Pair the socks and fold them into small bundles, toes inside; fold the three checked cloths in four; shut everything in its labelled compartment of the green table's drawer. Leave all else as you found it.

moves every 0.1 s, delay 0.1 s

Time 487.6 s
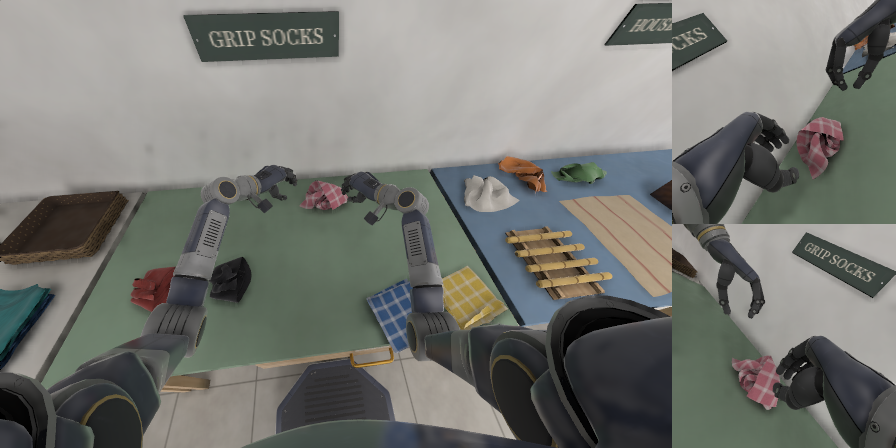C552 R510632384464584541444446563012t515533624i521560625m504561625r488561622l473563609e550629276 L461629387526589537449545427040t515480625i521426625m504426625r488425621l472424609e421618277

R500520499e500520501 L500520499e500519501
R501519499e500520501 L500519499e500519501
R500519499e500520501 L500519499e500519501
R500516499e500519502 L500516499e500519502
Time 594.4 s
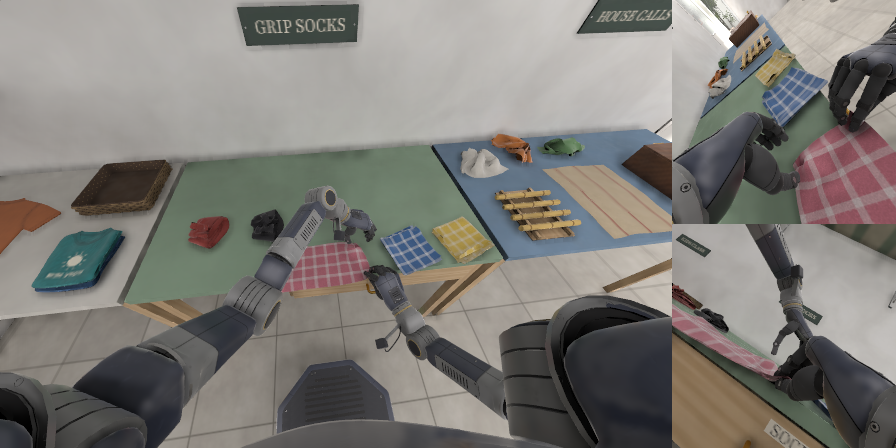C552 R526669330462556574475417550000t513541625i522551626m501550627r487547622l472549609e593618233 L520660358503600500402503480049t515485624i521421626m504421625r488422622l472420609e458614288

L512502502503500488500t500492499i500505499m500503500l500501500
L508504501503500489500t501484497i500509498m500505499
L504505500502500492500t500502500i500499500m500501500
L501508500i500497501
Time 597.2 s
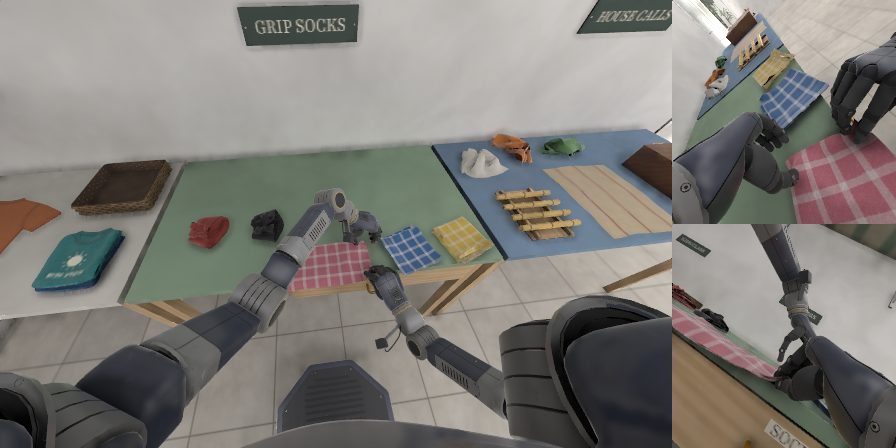C552 R526669330462556574475417550000t513541625i522551626m501549627r487547622l472549609e593618233 L524662358500600500402500480042t515482624i521425625m504425625r488424622l472422609e460612289

hold
L498504496500501501500t500502500i500498500m500497500r500498500l500498500
L496509494500503502500
L497510495500503502500i500498500l500498500
L498509497500502502500
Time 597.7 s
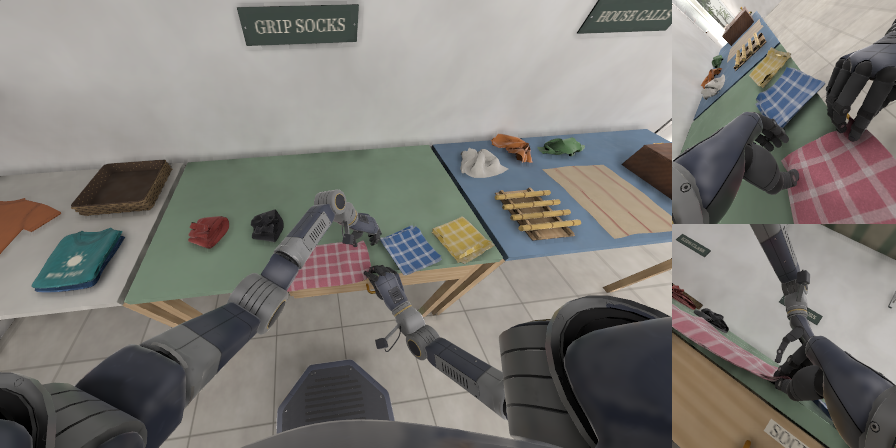C552 R526669330462556574475417550000t513541625i522551626m501549627r487547622l472549609e593618233 L523664356498600500402498482045t515483624i521423625m504423625r488423622l472421609e460613288

L499509499
L499508499
L499507499
L499506499
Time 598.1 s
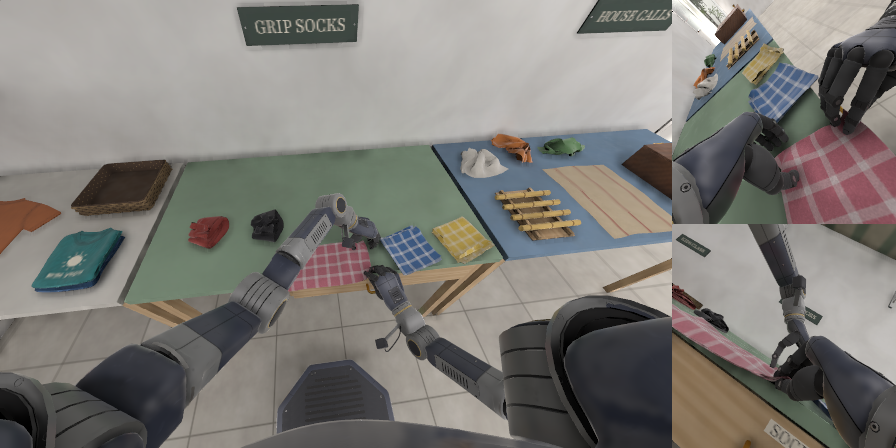C552 R526669330462556574475417550000t513541625i522551626m501549627r487547622l472549609e593618233 L523668356496600499401496484047t515484624i521422625m504422625r488422622l472420609e461612289

L499503499
L499502499
hold
hold
Lt500495500i500504500m500505500r500505500l500504500
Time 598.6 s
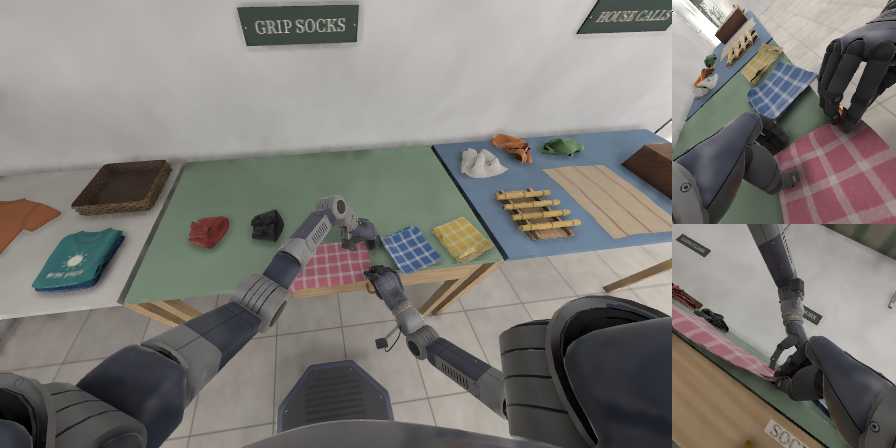C552 R526669331462556574475417550000t513541625i522551626m501549627r487547622l472549609e593618233 L523670356497600500401497484046t515484624i521423625m504422625r488422622l472420609e461612289

L497502498
L497502498500500500500t500495500i500505500m500505500r500506500l500504500
L496502498t500496500m500505500r500506500l500505500
L496502498500500500500t500496500i500505500m500505500r500506500l500505500
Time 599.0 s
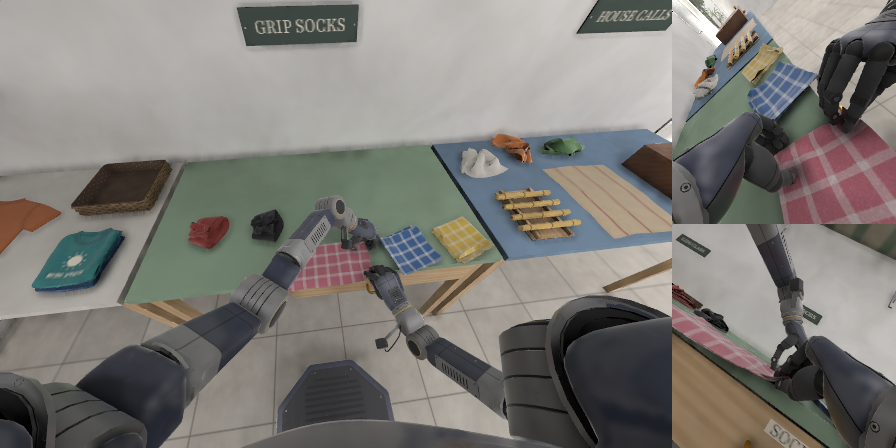C552 R526669331461556574475417550000t513541625i522551626m501549627r487547622l472549609e593618233 L523670356498600500401498484038t515479624i521425625m504428625r488428622l472424609e461612289

Li500505500m500505500r500506500l500505500
L497502498500500500500t500496500i500505500m500505500r500506500l500505500
L497502498500500499500t500496500i500505500m500505500r500506500l500505500
L496502498t500496500i500505500m500505500r500506500l500505500
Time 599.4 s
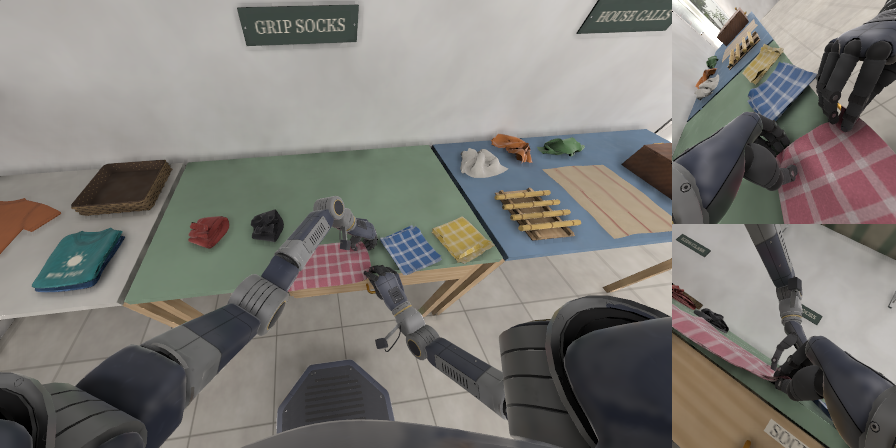C552 R526669331462556574475417550000t513541625i522551626m501549627r487547622l472549609e593618233 L522670356499600500401499484029t515476624i521429626m504434625r488436622l472431609e460613288

Lt500495500i500505500m500505500r500506500l500506500
L497502499t500496500i500505500m500505500r500506499l500506500
L497502499500500499500t500495500i500506500m500505500r500506499l501506500
Lt500495500i500506500m500505500r500506500l501506500
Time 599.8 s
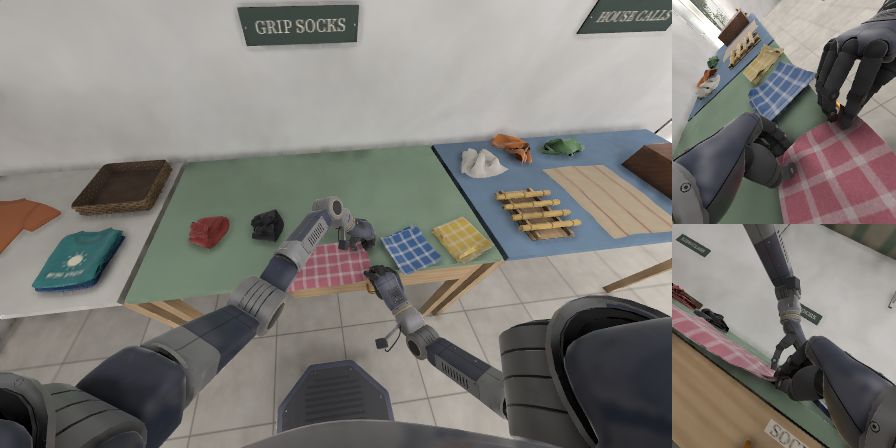C552 R526669331462556574475417550000t513541625i522551626m501549627r487547622l472549609e593618233 L522670356499600500401499484020t515472624i521436626m504439626r488444622l472438609e460613288

L498502498t500494500i500506500m500506500l500506500
L498502498500500499500t500494500i500506500m500506500r500505500l500506500
L497503498t500493500i500506500m500506500r500505500l500506500
L497503498500500499500t500497499i500506500m500507499l500506500
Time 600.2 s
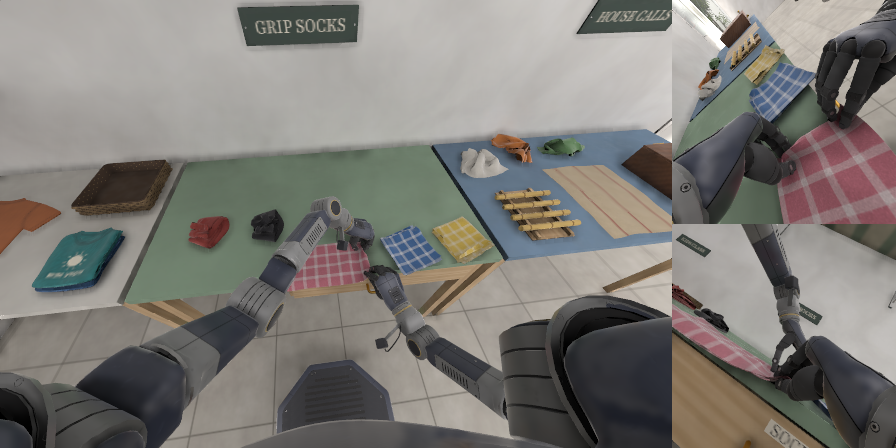C552 R526669331462556574475417550000t513541625i522551626m501549627r487547622l472549609e593618233 L521669356501600500401501484010t515469625i521443626m504445627r488450622l472446610e459614287

L497503498t500498499i500507499m500508498
L498503498499500499500i500508498
Lt501492498i499505498m500503498
Lt502479494i499510496m501505497
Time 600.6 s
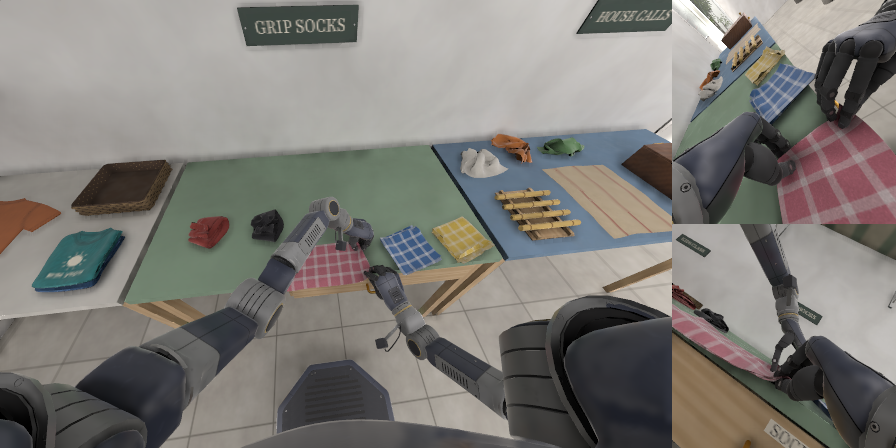C552 R526669331462556574475417550000t513541625i522551626m501549627r487547622l472549609e593618233 L521669356502600500401502484005t514469625i522449626m504450626r488453622l472451610e459614287

Lt504468487i498515493m501508495
Lt505466485i498517492m501509495
Lm500510495
hold
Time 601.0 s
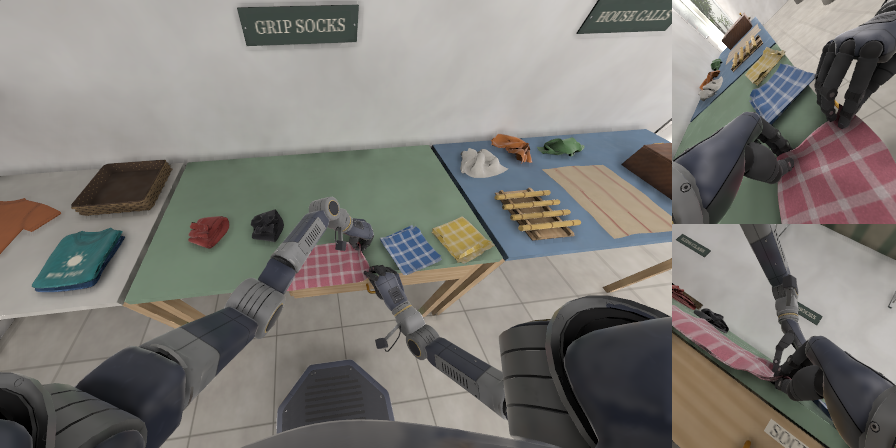C552 R526669331462556574475417550000t513541625i522551626m501550627r487547622l472549609e593618233 L521669356502600500401502484000t514464624i521449625m505449626r488453622l472451610e459614287

Lt505468485i498518492
Lm502511494
Lt505468485
Li499519491m502512494
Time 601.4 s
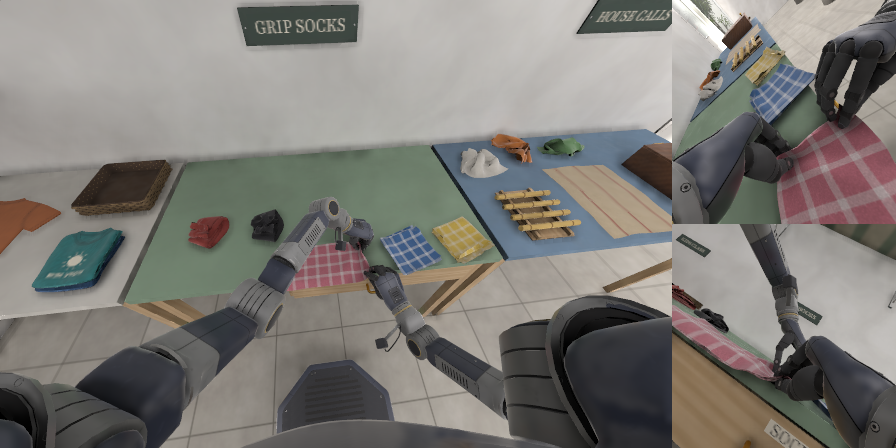C552 R526669331462556574475417550000t513541625i522551626m501550627r487547622l472549609e593618233 L521670356502600500401502484000t513464624i520449626m503449626r488453622l472451610e459614287

R499498499500500497500 L498501499
R498496499500499494500 L497499499500499500500t506467485i499520491
R497492499499499491500 L496496498501498499500
R496490499499499488500 L496492498501498498500
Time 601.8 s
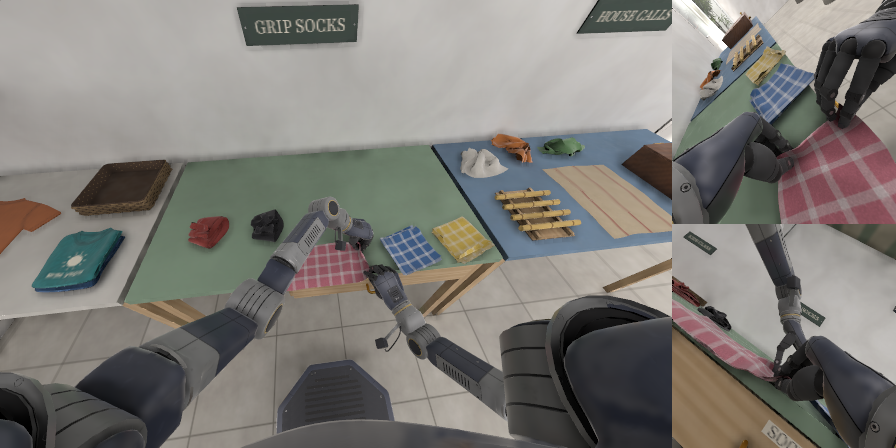C552 R526668330464558573469419550000t513541625i522551626m501549627r487547622l472549609e593617232 L521669356502600500402502483000t514463624i521448626m501450626r488453622l472451610e458615287

R495488498499499486500 L495490498500498498500m504512494
R493488498499499485500 L495488499500498498500t505467484i498521490
R491488498499499485500 L494489498501498498500m502513494
R490488498499499485500 L492489498501498497500
